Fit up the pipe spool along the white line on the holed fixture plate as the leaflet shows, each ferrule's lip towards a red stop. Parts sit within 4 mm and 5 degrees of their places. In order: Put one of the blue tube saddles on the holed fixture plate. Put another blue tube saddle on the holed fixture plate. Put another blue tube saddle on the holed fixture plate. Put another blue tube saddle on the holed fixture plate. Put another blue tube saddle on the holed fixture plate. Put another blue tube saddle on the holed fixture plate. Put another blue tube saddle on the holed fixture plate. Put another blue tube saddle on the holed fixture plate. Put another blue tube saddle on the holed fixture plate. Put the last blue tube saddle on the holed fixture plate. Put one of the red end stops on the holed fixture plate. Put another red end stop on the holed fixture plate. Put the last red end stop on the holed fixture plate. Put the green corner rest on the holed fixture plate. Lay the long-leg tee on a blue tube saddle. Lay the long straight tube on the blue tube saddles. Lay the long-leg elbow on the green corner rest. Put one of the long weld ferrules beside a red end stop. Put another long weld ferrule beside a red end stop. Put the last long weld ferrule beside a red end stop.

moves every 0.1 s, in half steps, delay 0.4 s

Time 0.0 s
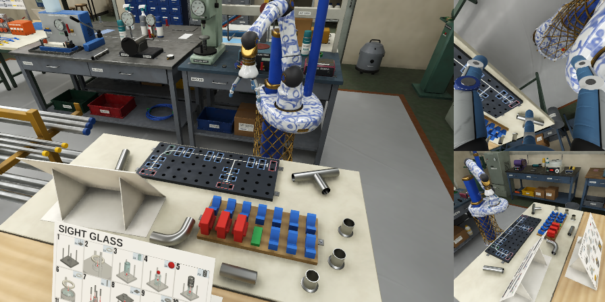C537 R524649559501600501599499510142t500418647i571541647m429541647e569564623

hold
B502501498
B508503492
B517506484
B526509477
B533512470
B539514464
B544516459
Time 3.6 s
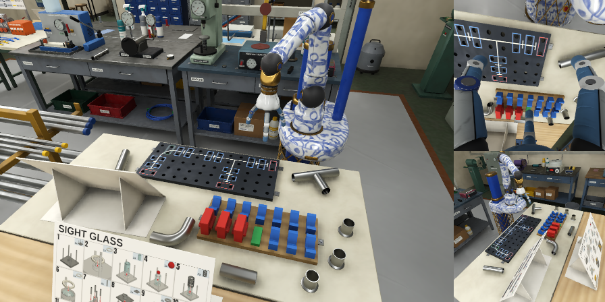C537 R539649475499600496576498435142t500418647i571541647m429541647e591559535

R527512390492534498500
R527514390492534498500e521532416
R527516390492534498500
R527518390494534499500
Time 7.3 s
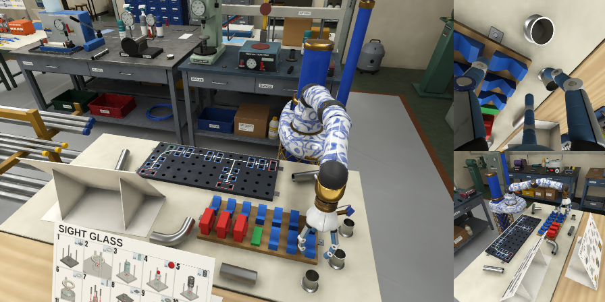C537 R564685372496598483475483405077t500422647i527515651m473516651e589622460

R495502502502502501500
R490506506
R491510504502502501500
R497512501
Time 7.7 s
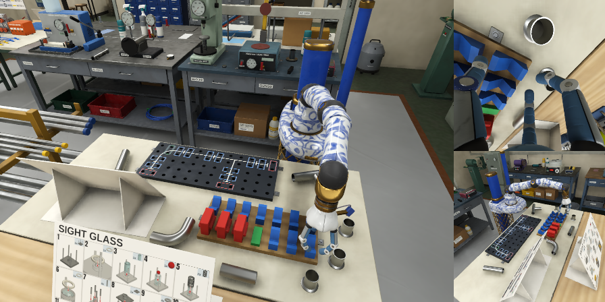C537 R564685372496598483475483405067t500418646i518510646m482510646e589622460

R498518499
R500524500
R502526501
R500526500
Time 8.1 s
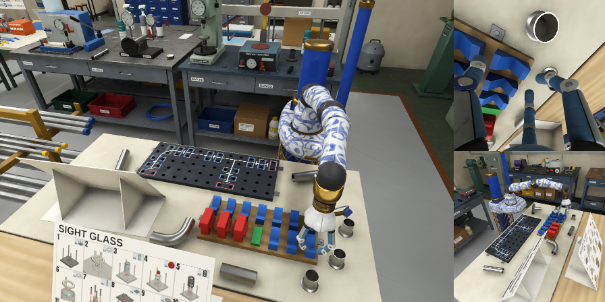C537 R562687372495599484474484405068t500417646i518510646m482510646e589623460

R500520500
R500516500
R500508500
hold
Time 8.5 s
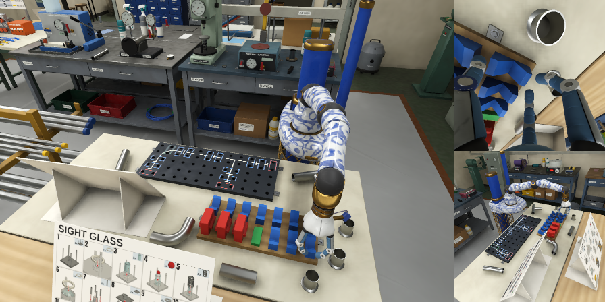C537 R562693372495599485474484405068t500417646i518510646m482510646e589624460

Rt500498499
Rt500499500
Rt500506501i495498501m505498501
Rt500506501
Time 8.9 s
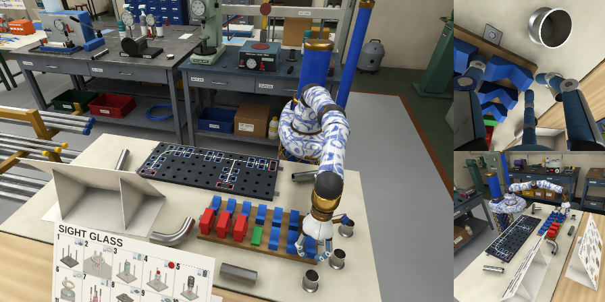C537 R562695372495599484474484405068t500416646i518510646m482510646e590625459

Rt500506501i495497501m505497501
Rt500506500i495497500m505497500
R500500500t500505499i494496499m506496499
Rt500505499i494496498m506496498
Rt500509500i494495498m506495498
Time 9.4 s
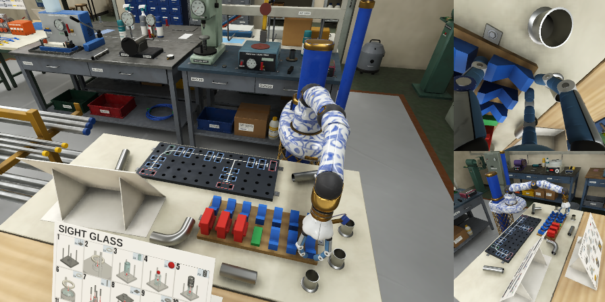C537 R562695372495599484474484405059t500421646i514509647m486509647e590625459

Rt500511502i494494498m506494498
Rt500512504i494493498m506493498
Rt500507504i494491496m506492496
Rt500507504i494490495m506490495
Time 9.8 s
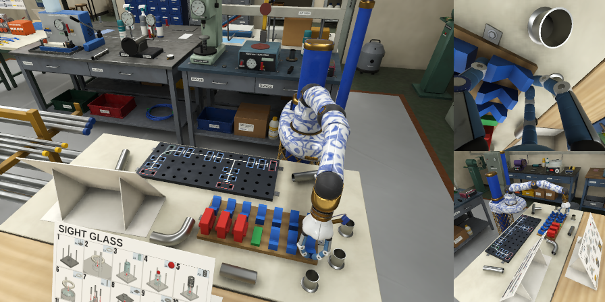C537 R562695372495599484474484405051t500423644i510507647m490507647e590625459

hold
hold
R499488502
R500476500
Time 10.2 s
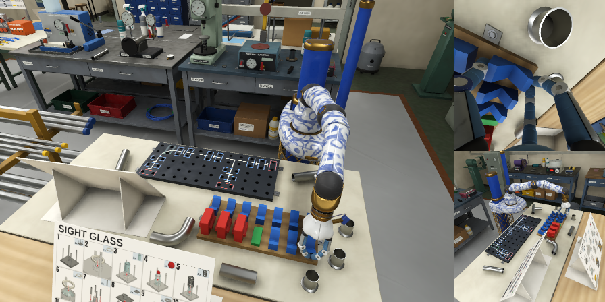C537 R562695372495599484474484405049t500422646i509506648m491506648e590625459

R500460500
R500454500
R499468502
hold
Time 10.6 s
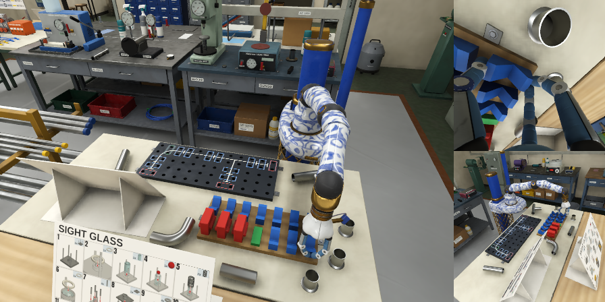C537 R562693372495599484474484405050t500421646i509505647m491505647e590624460

hold
hold
R487482516501494498500
R472466533503486499500e511452513
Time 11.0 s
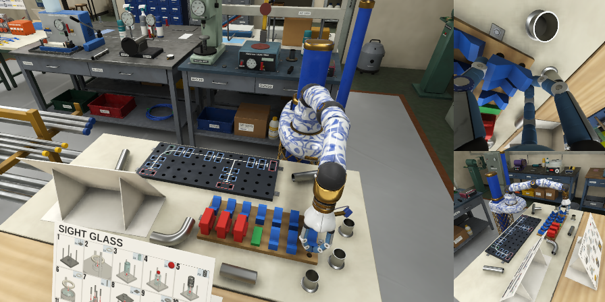C537 R562686372495599484474484405050t500421646i509505647m491505647e589622460

R453462552502480501500e511432522
R439470565504476502500e503428529
R433476578504470500500
R429480581504468500500
R428486580504466500500
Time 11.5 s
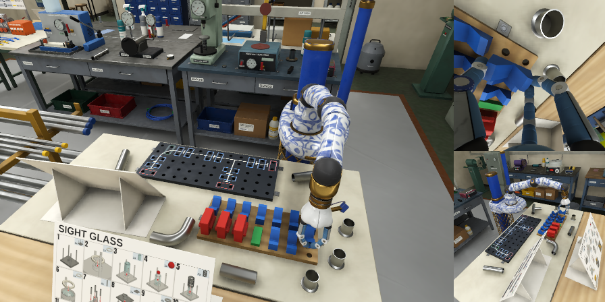C537 R558682377497599485480484403050t500421646i509505647m491505647e590613463

R428488580504466500500
R428490580504464500500
R430490579504464500500
R431494577504464502500
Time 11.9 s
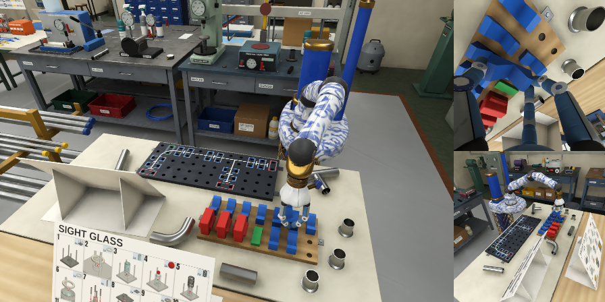C537 R544678393500599485502485401050t500421646i509505647m491505647e586599470

R433496573504464502500e465482525
R437496569503466499500e464490522
R447496560503470499500
R467498537
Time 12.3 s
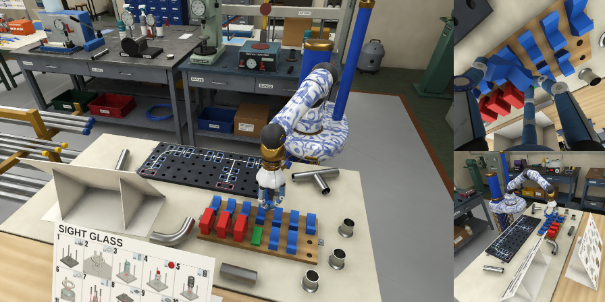C537 R529676410504599487528487405050t500421646i509505647m491505647e578592478

R489498512502494501500
hold
hold
B500499500
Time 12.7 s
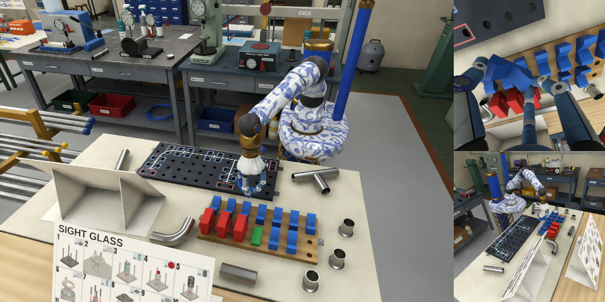C537 R517675423507599489549487414050t500421646i509505647m491505647e572590482

B500494500
B500484500
B500473500
B500462500
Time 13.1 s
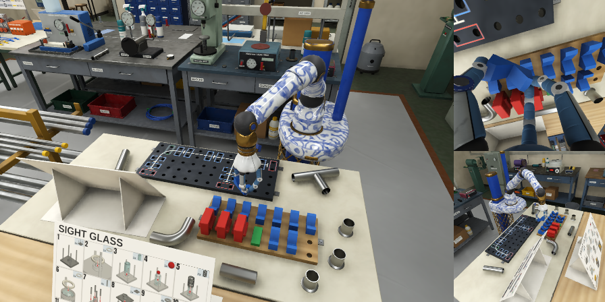C537 R517675424507599490550488414050t500421646i509505647m491505647e571590482

B500455501
B501449501
B501447501
B500447500
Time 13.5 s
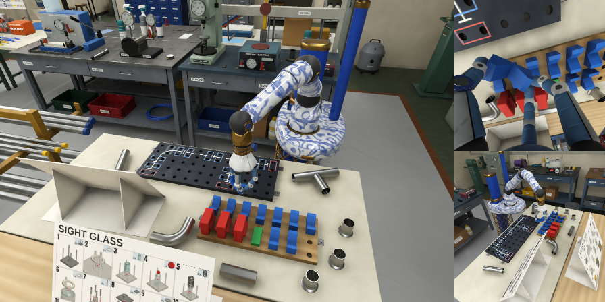C537 R509675426506599490550488414050t500421646i509505647m491505647e561590484

B500450500
B500455500
B500464501
B500474501
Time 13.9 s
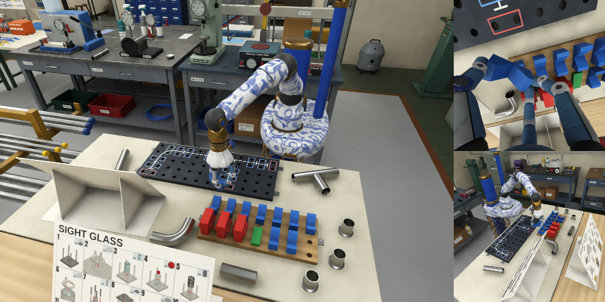C537 R488675431507599490550488414050t500421646i509505647m491505647e540590490

B500485500
hold
hold
hold
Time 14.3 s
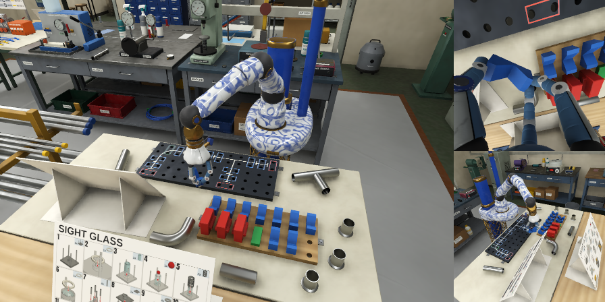C537 R471675436507599490550488414050t500421646i509505647m491505647e525590494

hold
hold
hold
R477498527500486500500
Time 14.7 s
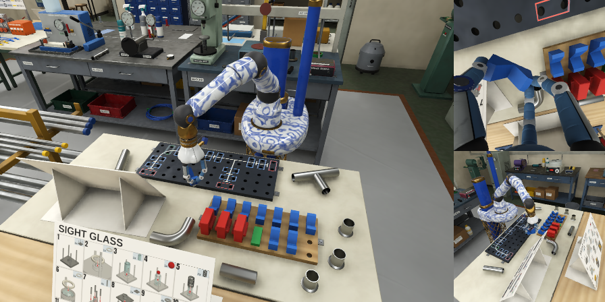C537 R469675436507599490550488414050t500421646i509505647m491505647e524590494

R451500556500474500500
R433500573501466498500
R428500578501462498500
R428502580501462498500
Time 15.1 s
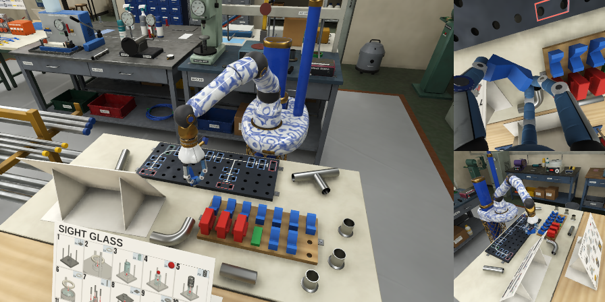C537 R469675436507599490551488415050t500421646i509505647m491505647e522589495

R427504584499462497500
R425506585499462497500
R425508585499464497500e446520526
R426510583498466499500
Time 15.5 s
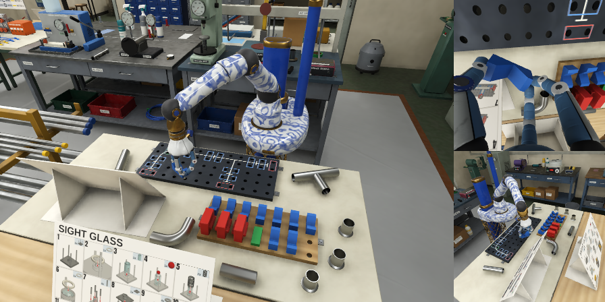C537 R455675452510599491571487431050t500421646i509505647m491505647e512589501

R428514582498466499500
R428522582498468499500
R433532573499472497500
R455546549500482500500
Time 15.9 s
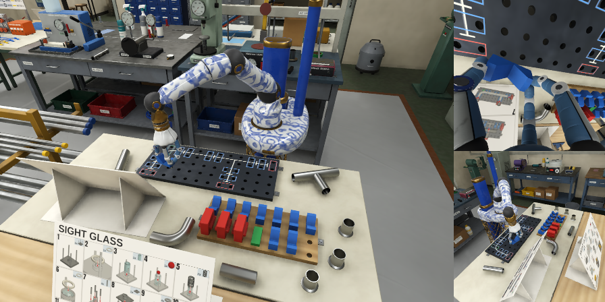C537 R439677470515599493587484453050t500421646i509505647m491505647e500593508

R479552523500490500500
R496534507
R500512500
hold
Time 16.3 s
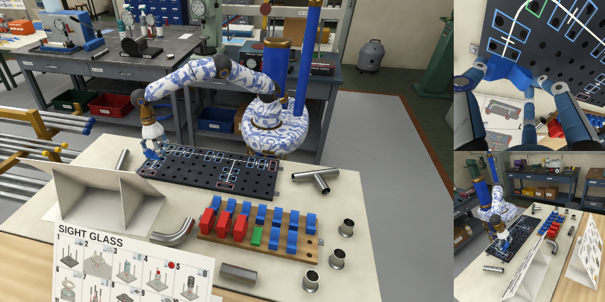C537 R425683486518598495595481473050t500421646i509505647m491505647e488601514

hold
hold
hold
R498504499497500501500
